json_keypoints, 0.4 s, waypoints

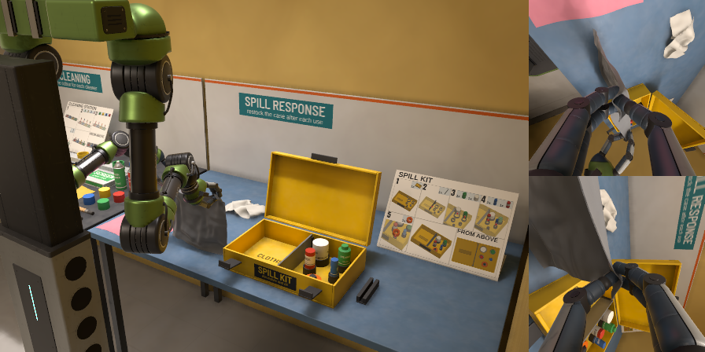R 458 -112 1058, 88 -1 -48, 48 0 88, 0, tips 0 -4 145, 12 3 148, -12 6 147. L 461 109 1058, 22 -46 -86, 90 -25 36, 0, tips 0 4 145, 12 -3 148, -12 -1 147. Base. Camera -700 -1067 1736, 78 50 -38, 54 -84 -1
{"right": {"points": [352.8, -111.5, 1115.9, 453.1, -112.3, 1049.2, 462.7, -112.3, 1066.7], "thumb": [0.0, -4.2, 145.4], "index": [11.5, 3.0, 148.0], "middle": [-11.5, 6.1, 147.0]}, "left": {"points": [434.6, 164.5, 1161.2, 469.9, 107.0, 1061.4, 451.9, 112.0, 1054.2], "thumb": [0.0, 4.4, 144.6], "index": [11.5, -3.0, 147.5], "middle": [-11.5, -0.9, 146.6]}, "base": [0.0, 0.0, 0.000]}

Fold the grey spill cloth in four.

{"right": {"points": [404.1, -114.7, 1078.4, 502.7, -115.9, 1009.3, 512.8, -115.9, 1026.6], "thumb": [0.0, 18.4, 132.0], "index": [11.5, -16.3, 136.9], "middle": [-11.5, -11.5, 137.7]}, "left": {"points": [479.7, 169.1, 1121.4, 514.4, 111.9, 1021.3, 496.3, 116.7, 1014.3], "thumb": [0.0, -14.7, 134.1], "index": [11.5, 14.8, 138.3], "middle": [-11.5, 15.8, 137.8]}, "base": [-0.1, -0.1, 0.000]}
